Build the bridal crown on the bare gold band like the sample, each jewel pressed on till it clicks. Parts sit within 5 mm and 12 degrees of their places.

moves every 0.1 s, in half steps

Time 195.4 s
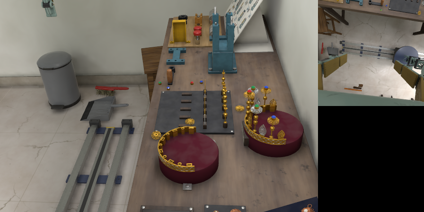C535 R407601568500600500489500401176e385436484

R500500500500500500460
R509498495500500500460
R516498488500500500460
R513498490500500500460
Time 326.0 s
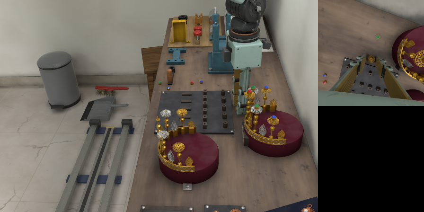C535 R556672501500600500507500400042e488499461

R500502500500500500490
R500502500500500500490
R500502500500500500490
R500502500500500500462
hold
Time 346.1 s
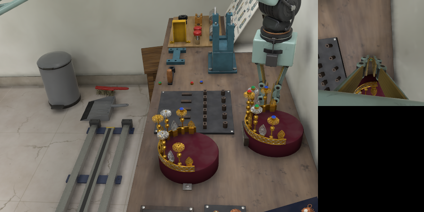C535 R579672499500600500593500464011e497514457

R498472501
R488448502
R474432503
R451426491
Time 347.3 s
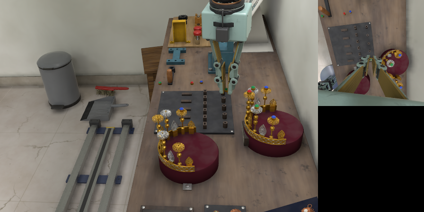C535 R539641481502600501593498464011e473465447

R410474445
R410476445
R410478445
R409480444
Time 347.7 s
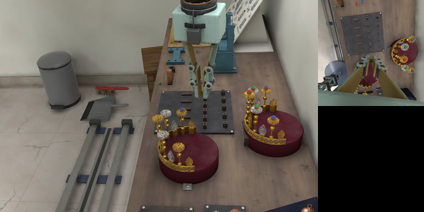C535 R520635469502600501593498464011e464452441

R410482445
R415486447
R420492448
R434498457
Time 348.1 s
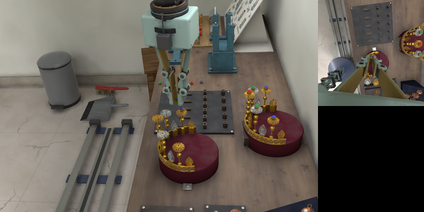C535 R502633458502600501593499464011e455442435

R446502466
R468506479
R482508489
R495506496
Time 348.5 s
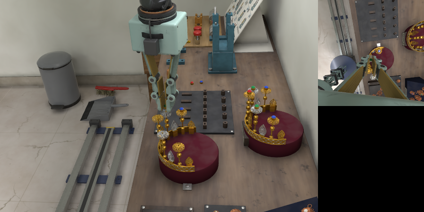C535 R495634454500600500593500464011e454440433

R499504498
hold
hold
R500504500
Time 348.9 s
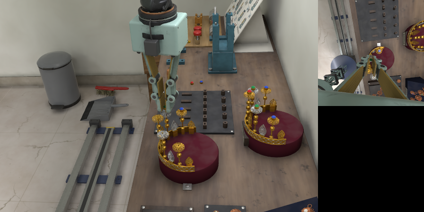C535 R495634454500600500593500464011e454441434

R500510500
R500514500
R500512500
hold
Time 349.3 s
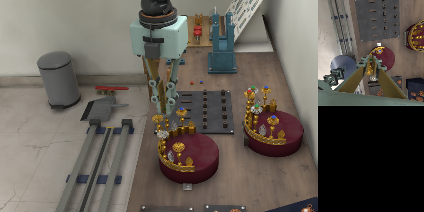C535 R495636454500600500593500464011e456442434

hold
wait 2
R500502500500500500510
R500502500500500500509
hold
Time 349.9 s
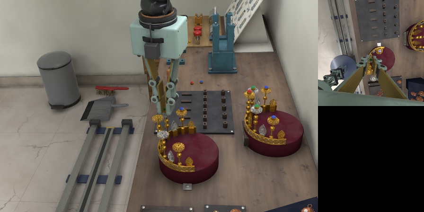C535 R495636454500600500593500464014e456442434

hold
R500500500
hold
R500496500
R500486500
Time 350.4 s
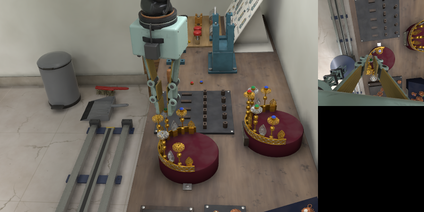C535 R495636454500600500593500464020e456442434

R500482500
R500484500
R500492500
R500496500
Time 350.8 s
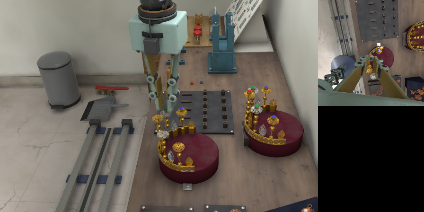C535 R495633454500600500593500464020e453440433

hold
R500500500500500500480
hold
hold
hold
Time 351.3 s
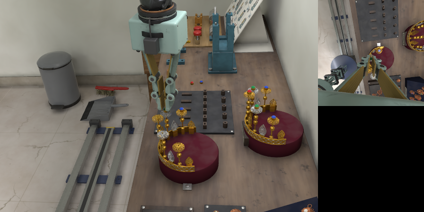C535 R495633454500600500593500464002e453440433

hold
hold
R500502500
R500508500
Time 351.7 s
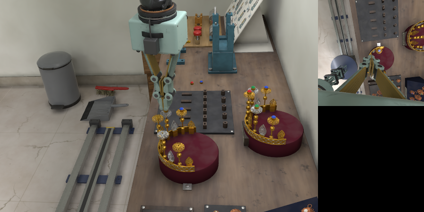C535 R495633454500600500593500464000e453440433

R500516500
R500520500
R500524500
R500530500
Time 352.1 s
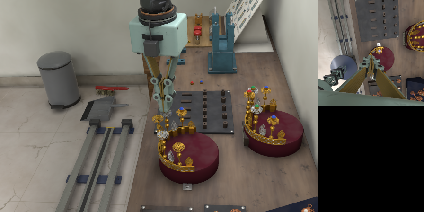C535 R495634454500600500593500464000e455441434

R500536500
R500538500
R500538500
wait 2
R500524500
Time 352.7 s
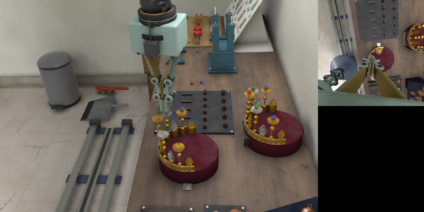C535 R495634454500600500593500464000e455441434

R498508501500500500519
R500490509
R506474522
R514472554500504500500
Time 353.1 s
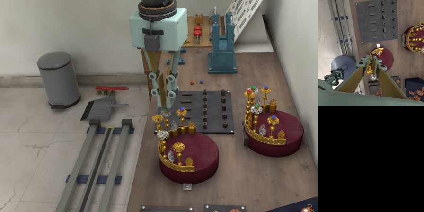C535 R496631457501600500593500463019e452440434

R523486586500510500500
R528504606498514501500
R529512608500518500500
R529518608502520499500
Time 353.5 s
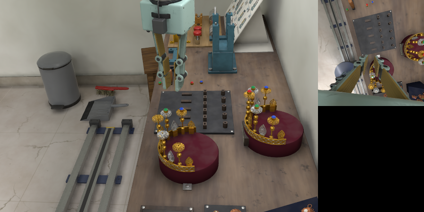C535 R502632479500600498588499453025e452444446

R527522609504522500500
R527526609504524500500
R528528606503524498500
R528532606503524498500
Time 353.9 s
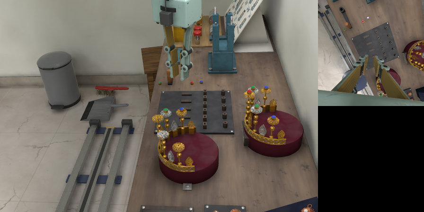C535 R508637502499600498579499438025e454455460

R529536605503526498500
R528540603505526497500
R527542602505524497500
R526546600505522497500
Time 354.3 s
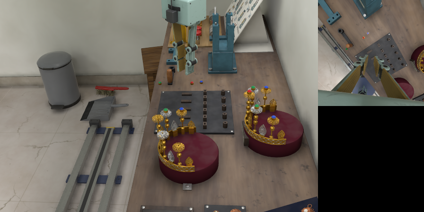C535 R514645524499600498566499425025e458468473

R527552597505520497500
R523560590505516497500
R521562578504514495500
R516560557
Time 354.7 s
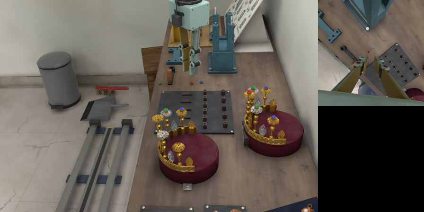C535 R518658542499600498556499417025e461485486

R510554538505504497500
R508540518
R504526507
R501512502
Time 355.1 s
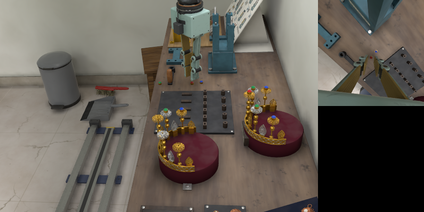C535 R519665546500600499555500417025e463494490

hold
hold
hold
R501512497
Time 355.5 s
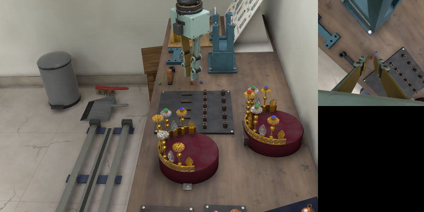C535 R519665546500600500555500417025e463494490

R501526497
R502530499
R501524502
R500518500
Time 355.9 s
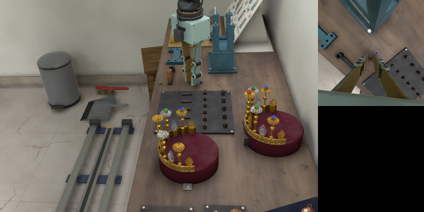C535 R519671546500600500555500417025e464497491

R500516500
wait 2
R500502500500500500490
R500502500500500500490
R500502500500500500490
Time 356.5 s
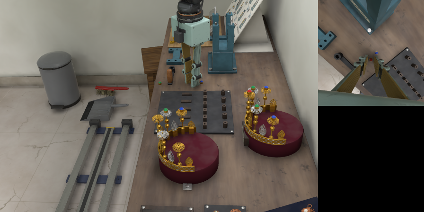C535 R519672546500600500555500417025e464499491

hold
R500502500500500500485
hold
hold
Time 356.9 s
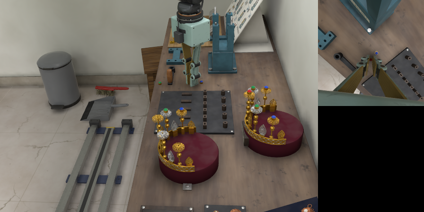C535 R519672546500600500555500417011e465499491

hold
R500492500
R500478500
R497454490
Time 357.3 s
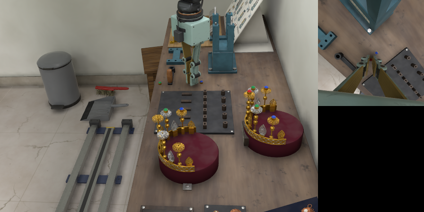C535 R519670546500600500555500417011e464497491

R491432473
R486420451
R481424430
R477436419
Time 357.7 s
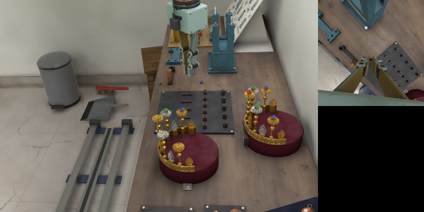C535 R517655536502600502556500417011e460481483

R474444414
R474448409
R474454405
R473458403
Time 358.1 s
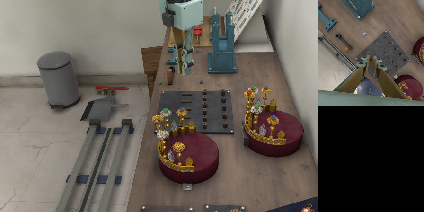C535 R511644517501600502556501417011e457464470

R473462403
R470464402
R472466401
R472468401
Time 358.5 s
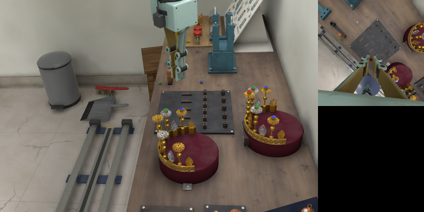C535 R505636496501600502555501417011e453452457

R472472401
R471474399
R472476397
R472478397
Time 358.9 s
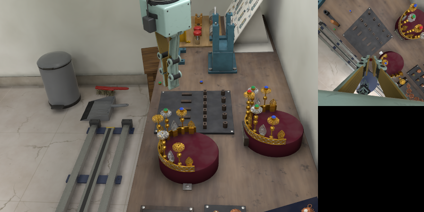C535 R499630475501600502556501417011e450442443

R472482397
R471486399
R472492406
R474500418
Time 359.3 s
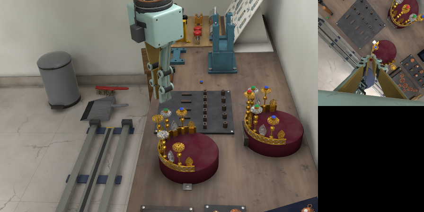C535 R493627454501600502556501417011e448435430

R481506433
R487510452
R495514475
R497514490
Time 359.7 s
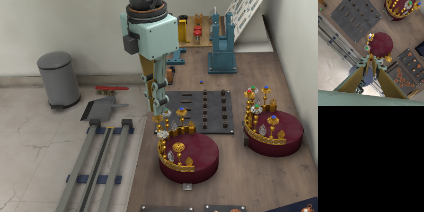C535 R490628443500600501555501417011e450434425

hold
hold
hold
R502506499
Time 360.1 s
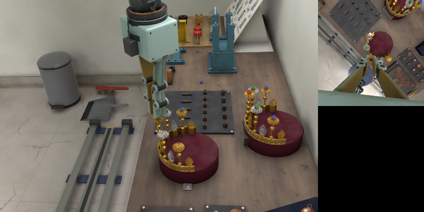C535 R490629443500600500556500417011e450435426

R503512501
R503514501
R500510500
hold
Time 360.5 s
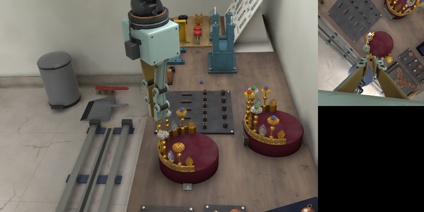C535 R490632443500600500555500417011e452437426

hold
hold
R500500500500500500510
R500502500500500500509
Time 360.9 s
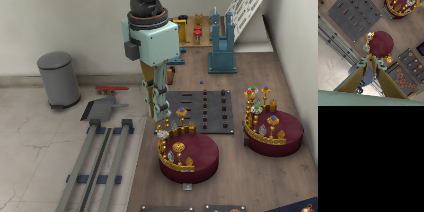C535 R490632443500600500555500417011e452437426

hold
hold
hold
hold
R500494500
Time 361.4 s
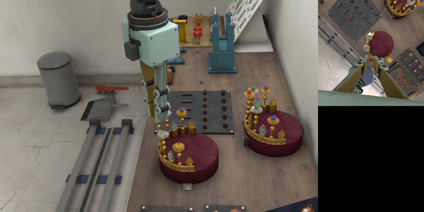C535 R490632443500600500555500417020e452437427

R500486500
R500482500
R499484498
R497490499
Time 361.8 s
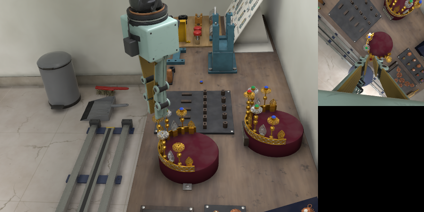C535 R490629443500600500555500417020e450435425

hold
hold
R500500500500500500480
hold
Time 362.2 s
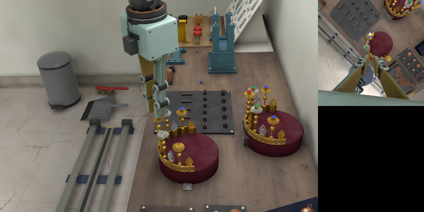C535 R490629443500600500555500417020e449434425

hold
hold
hold
hold
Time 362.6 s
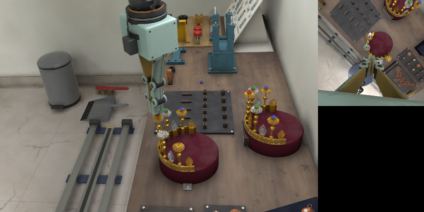C535 R490628443500600500555500417000e449434425

R502502499
R500508500
R500516500
R500522500
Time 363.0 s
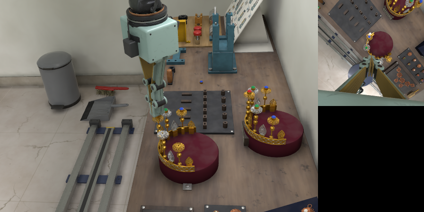C535 R490630443500600500555500417000e451435426

R500524500
R500530500
R500536500
hold
hold
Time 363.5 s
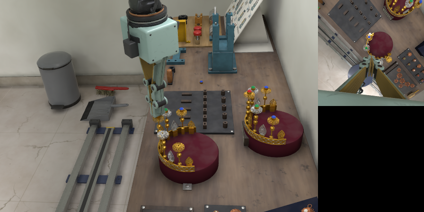C535 R490630443501600500555500417000e451436426

R497524499
R498508501498500501519
R499490507
R499474519
